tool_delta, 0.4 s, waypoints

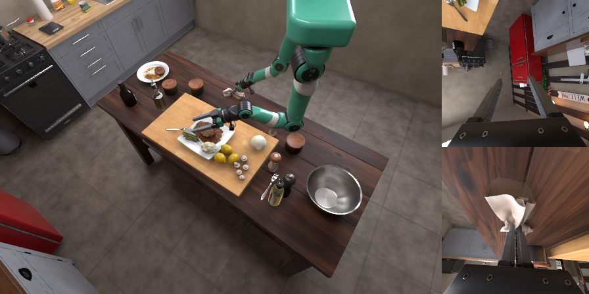R 17 1194 1270, -50 79 36, -57 1 -82, 2. L -170 835 682, -94 34 -2, 2 0 -100, 58. Base. Camera 2119, -5 83 55, 100 6 0

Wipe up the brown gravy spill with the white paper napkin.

R507497502499498501498 L500500500 B500500500
